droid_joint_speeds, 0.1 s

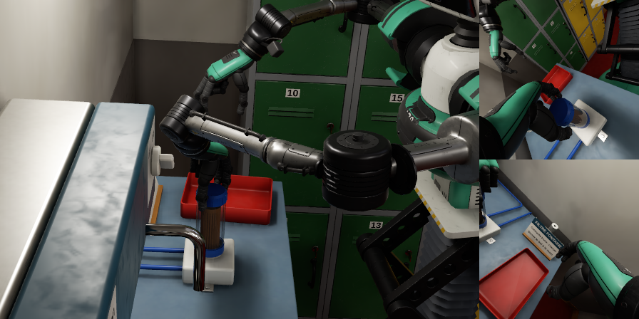R joints 77 89 -71 131 -113 62 -137, 433 -291 220, 0 0 -100, 100 8 0, 62, tips 15 8 124, 24 86 126, 6 85 125, -10 40 66, -21 39 60. L joints 92 24 -93 74 125 -74 -76, 481 -4 173, 0 0 -100, 49 87 0, 66, tips 15 -7 124, 24 -87 125, 6 -87 125, -10 -41 66, -22 -39 59. Torso joints 288. Base. Camera 614 1205 885, -13 -88 -46, -99 12 5

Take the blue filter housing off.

[0.00, 0.00, 0.00, 0.01, -0.01, 0.00, 0.01, 0.35, 0.000, 0.000, 0.000, 0.000, 0.000, 0.000, 0.000, 0.000, 0.000, 0.000, 0.000, 0.000, 0.000, 0.000, 0.000, -0.03, -0.72, 0.08, -0.98, -0.15, -1.22, -1.48, 0.32, 0.000, 0.000, 0.000, 0.000, 0.000, 0.000, 0.000, 0.000, 0.000, 0.000, 0.000, 0.000, 0.000, 0.000, 0.000, 0.001, 0.000, 0.000, 0.00]
